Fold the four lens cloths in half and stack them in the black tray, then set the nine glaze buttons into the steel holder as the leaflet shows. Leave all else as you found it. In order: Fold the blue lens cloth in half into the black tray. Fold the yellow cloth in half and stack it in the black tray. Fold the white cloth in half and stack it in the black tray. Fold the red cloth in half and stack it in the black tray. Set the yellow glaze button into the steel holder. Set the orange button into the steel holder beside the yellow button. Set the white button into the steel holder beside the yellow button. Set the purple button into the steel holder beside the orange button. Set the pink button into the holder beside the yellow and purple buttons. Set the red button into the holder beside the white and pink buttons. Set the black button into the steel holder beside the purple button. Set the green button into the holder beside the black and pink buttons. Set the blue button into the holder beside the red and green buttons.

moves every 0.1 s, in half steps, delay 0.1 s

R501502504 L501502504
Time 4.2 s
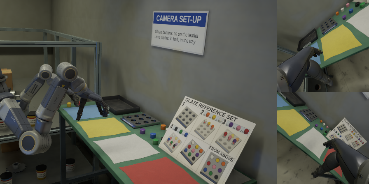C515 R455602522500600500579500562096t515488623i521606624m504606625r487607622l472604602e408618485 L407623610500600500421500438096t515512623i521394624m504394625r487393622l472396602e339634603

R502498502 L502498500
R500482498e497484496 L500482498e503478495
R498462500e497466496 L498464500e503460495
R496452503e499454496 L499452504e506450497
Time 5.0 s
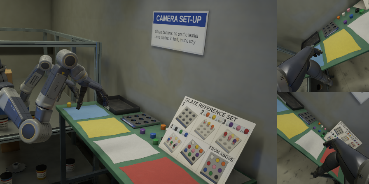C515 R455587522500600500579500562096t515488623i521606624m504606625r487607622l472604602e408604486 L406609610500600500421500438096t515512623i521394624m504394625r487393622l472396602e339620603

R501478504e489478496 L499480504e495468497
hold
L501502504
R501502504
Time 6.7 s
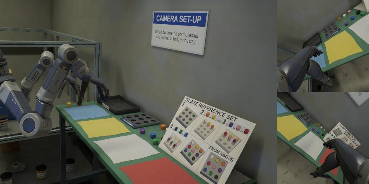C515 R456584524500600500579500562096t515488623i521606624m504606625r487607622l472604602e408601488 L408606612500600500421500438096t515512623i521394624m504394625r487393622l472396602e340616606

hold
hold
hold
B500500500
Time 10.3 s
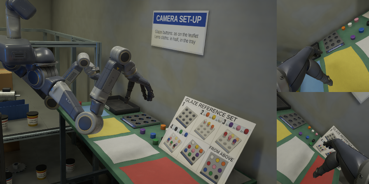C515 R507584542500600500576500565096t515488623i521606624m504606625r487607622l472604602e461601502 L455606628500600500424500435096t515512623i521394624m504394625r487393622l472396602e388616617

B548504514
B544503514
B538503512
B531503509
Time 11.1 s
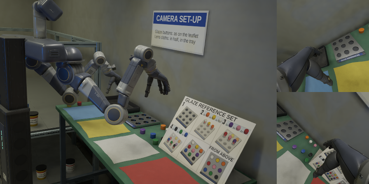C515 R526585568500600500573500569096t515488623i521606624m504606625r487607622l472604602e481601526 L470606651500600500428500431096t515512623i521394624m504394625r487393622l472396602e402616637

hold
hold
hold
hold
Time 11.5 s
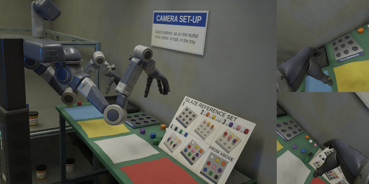C515 R526585568500600500573500569096t515488623i521606624m504606625r487607622l472604602e481601526 L470606651500600500428500431096t515512623i521394624m504394625r487393622l472396602e402616637

hold
hold
R496498499
Lr500503501
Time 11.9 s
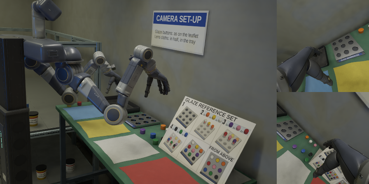C515 R526585567500600500573500569096t515488623i521606624m504606625r487607622l472604602e481601526 L470606650500600500428500431096t515512623i521394624m504394625r487393622l472396602e402616637

L498500502i501500500m501500500r500525500l501510505
Li502500500m502500500r501555484l504540505
Li502500500r502558458l507562483
Lr502537446l506551456
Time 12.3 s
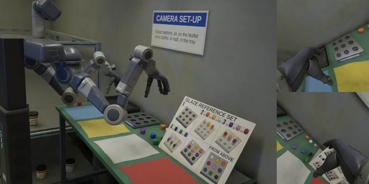C515 R526585568500600500573500569096t515488623i521606624m504606625r487607622l472604602e481601526 L470606651500600500428500431096t515512623i523395624m506394625r488448604l476439606e402616637

Lr501512463l503523457
Lr501501485l500502475
Ll500499494
Lr500500499l501500498
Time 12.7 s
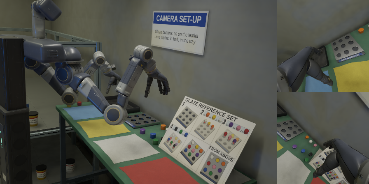C515 R526585567500600500573500569096t515488623i521606624m504606625r487607622l472604602e481601526 L470606651500600500428500431096t515512623i523394624m506394625r490460567l479462562e402616637

Rr500498500 Lr500500499l501500498
Ri501500500m501500500r500475500l501490505
Ri502500500m502500500r501445484l504460505
Ri502500500r502442459l507438483
Rr502463446l506449456
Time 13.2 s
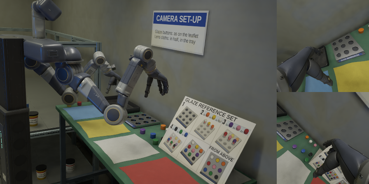C515 R526585567500600500573500569096t515488623i523605624m506606625r488552604l476561606e481601526 L470606651500600500428500431096t515512623i523394624m506394625r490460566l479461560e402616637

Rr501488463l503477457
Rr501499485l500498475
Rl500501494
R494498503t500501500m500499500r500500499l501500498 L494498501t500499500m500501500
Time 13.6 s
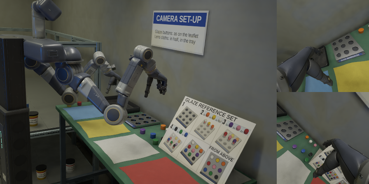C515 R526585567500600500573500569096t515488623i523606624m506606625r490540567l478539562e481601526 L470606651500600500428500431096t515512623i523394624m506394625r490460566l479461560e402616637

R484498515r500500499l501500498e500500500 L485498509
R469498530500502500500i500497501e499496492 L475500521500502500500i500503501
R454500549t500502501i500498501m500498500e496490480 L461500533500504500500t500498501i500502501m500502500
R440502564500502500500t500503501i500497501m500496500e499480474 L451502541500506498500t500497501i500504501m500504500
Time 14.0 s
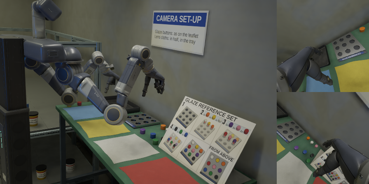C515 R521585574500600500573500568096t515489623i523604625m506605625r490540566l479539560e481600524 L465606655500600500426500432096t515511623i523396625m506395625r490460566l479461560e400618639

R433506569e501476473 L447502546500506498500t500492502i500504501m500502500l500499499
R431510569502504502500t500504501i501496500m500496500e506468477 L445504546498506500500t500496501m500504500
R431512569t500507501i500498500r500500499l500501499e510460478 L447506544498508500500t500491502m500504501r500500499
R431516569502504500500t500517503i500494502m500493501r500500497l500500498e516448485 L449508544500508500500t500481503i500503501m500510501r500500497l500500497
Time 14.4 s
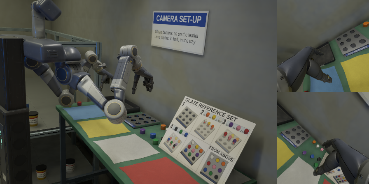C515 R507587589500600500575500566090t515494625i524600625m506600625r490540566l479539560e482593519 L454607665501600499423500436087t515504625i523404627m506400625r490460566l479461559e394622643

R433518569t500504501i500498500m500497500r499500500l500500499e521440492 L449508544500506500500t500500499i501496498m500503500r500499500l500501500
R433520567502502502500t500513501i500491501m500492500r500500498l500500498e527438503 L449510542500506500500t500504498m500502499r500500501
R435522565502504502500t500495498i500501499m501499500r500500502l500500501e532456531 L450510540500506500500i501497498l500500502
R436524562i500501498m501498500e533480559 L452512539500506500500t500500499i500502499m500503500
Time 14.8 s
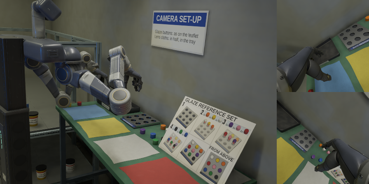C515 R493592604500600501576500564070t515506626i523590628m506593626r490540564l479539558e488580520 L444610674501600499420500440083t515501625i524402626m506404625r490460566l479461559e387625646

R436526562500502502500t500494498i501503497e533470561 L454512537500506500500i500505500
R438528560500504502500t500505501i500505499m500494500r500500499l500500499e532462565 L454514537500506500500t500496500i500505500m500504500
R437530558t500502500i500504499m500497500r500501500l501500500e528474576 L455514535500506500500t500494501
R437532558502502500500t500503500i500499499m500497500e522492587 L457516532498506500500t500485501i500507501m500507500r500499498l501500498
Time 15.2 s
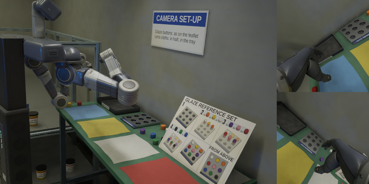C515 R479599617499600501578501563075t515504625i523598626m507590626r490540565l479539559e495574536 L434613682501600499417500444075t515497625i524407625m506408625r490460566l478461560e381628647

R439532558502504500500t500499499i500492499r500500501e517492592 L457516532498506500500t500498500i500504500m501503500r500500501l501500500
R441534555t500502499i500491499m500497499e511474592 L459518532500506498500t500493499i500505500m500505499r500500499l500500499
R441536553500504500500t500503500i500496500m500497500e508476588 L461520530500508498500t501480497i499512499m500512498r500500498l500500498
R442536551t500504500i500495500m500496500e496496592 L460520528500508500500t500502500i500499500m500501500r500500501l500500501
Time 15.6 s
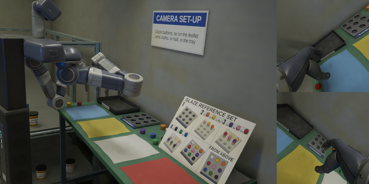C515 R467607630499600501579500561068t515505624i523588625m507588625r490540566l479539560e498570556 L426617689502600498414500449053t515484624i523416626m506417624r490460564l479461558e376630647

R442538549502504500500t500508500i500496500m500496500r500500499l500500499e488512592 L462520527500506500500t500507500i501500500m500499501l500500501
R442538549t501519499i500490500m500491499r500500497l500500498e482520589 L464522525500506500500t499509500i501499500m500498501r500500502
R443538547500502502500t500502500i500499500m500498500r499500500l499500500e475518584 L466522524500506500500
R445540546500502502500t500511499i500492500m500492499r500500499l500501499 L465524523500504500500t500498500i500503500m500503500
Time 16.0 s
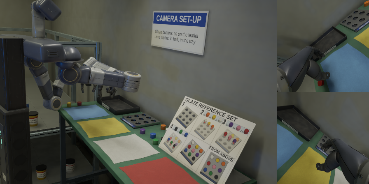C515 R454615641499600502581500559047t516518624i523581625m507581625r490540565l479539558e494573576 L418622695501600498412500453057t515489624i524417626m506417625r490460566l479461559e371632647

R447546544t499494500i500501500m500501501r500500502l500500501 L467528520500502500500t500495500r500500499
R447550542t500498500i500499500m500500501r500500501 L469536518t501489499i499505499m500505499r500500498l500500498
R448556540t500495500e464526557 L471544518t500495500i499502500m500502500r499500500l501500500
R450562538t500499500i500498500m500498500e463526552 L473548517t501489498i499507499m500506499r500499498l501500498
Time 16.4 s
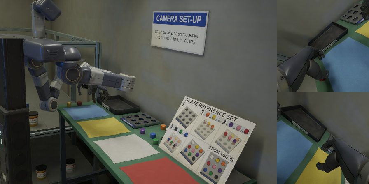C515 R443627651498600502581501559050t515515624i523580626m507580626r490540566l478539559e486579590 L411630699501600498411500454045t515481624i523421625m506421625r490460565l479461558e366634643

R453564533t500501500e461530544 L474550515t500504500i500501500m500501500r500500501l500500501
R458562528i500499500m500499499e462532535 L477548510t500504500l500500501
R469548522t500506500i500498500m500497499r500500499e470522526 L483538507m500499501
R478532514t500501500i500499500m500499500r500501500 L489524504
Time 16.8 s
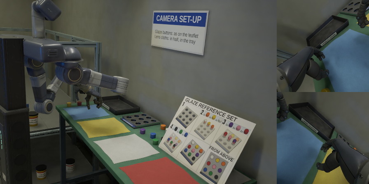C515 R434640658498600502581500558047t515516624i523578626m507578625r490540566l478539559e479585598 L407640702501600498411500454046t515483624i523422625m506422625r490460566l479461559e360636638

R489514506 L494512501
Rr500500501
hold
hold
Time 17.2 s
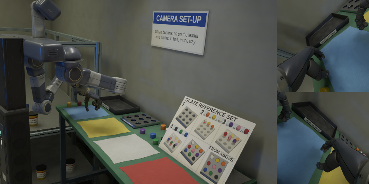C515 R433642659498600502581500559046t515516624i523578626m507577625r490540566l478539559e477586599 L406642703501600498411500454046t515484624i523422625m506422625r490460566l479461559e359636637

hold
hold
R499498496 L499496496
hold
R499498496
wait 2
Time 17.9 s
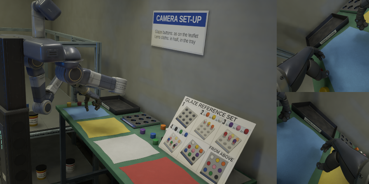C515 R433641658498600502581500559046t515516624i523578626m507577625r490540566l478539559e477586599 L406642703501600498411500454046t515484624i523422625m506422625r490460566l479461559e359636637

R500504498 L500502498
R500508498 L500508498
R502516498 L499516496
R502520498 L499520496
R500524498502502498500 L500524498
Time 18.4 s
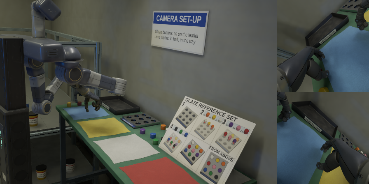C515 R433644658498600502581500559046t515516624i523578626m507577625r490540566l478539560e477588598 L406644702501600498411500454046t515484624i523422625m506422625r490460566l479461559e358636635

R500524498 L500524498
R500524500 L497524496
R502522500e500504498 L497522496
R502518498e500502500 L500516498
